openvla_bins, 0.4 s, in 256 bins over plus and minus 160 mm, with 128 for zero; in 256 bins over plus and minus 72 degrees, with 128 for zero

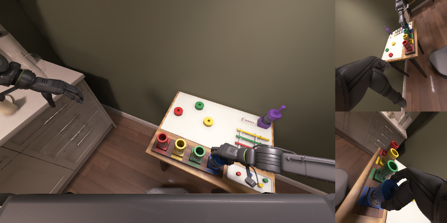R 232 210 568, 2 58 81, -78 -50 38, 51, tips 10 7 105, 20 71 105, 5 72 105, -9 36 47, -19 36 43. L -390 -33 499, -1 57 82, -97 21 -16, 81, tips 13 10 103, 18 -89 104, 3 -90 105, -11 -90 102, -24 -88 86. Base. Head 0 55. Camera 1558, 0 -57 -82

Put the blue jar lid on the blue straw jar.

128 128 128 128 133 135 115 128 128 128 128 128 128 128 128 128 128 128 128 128 128 128 128 128 128 128 128 128 255 128 128 128 128 128 128 128 128 128 128 128 128 128 128 128 128 128 128 128 128
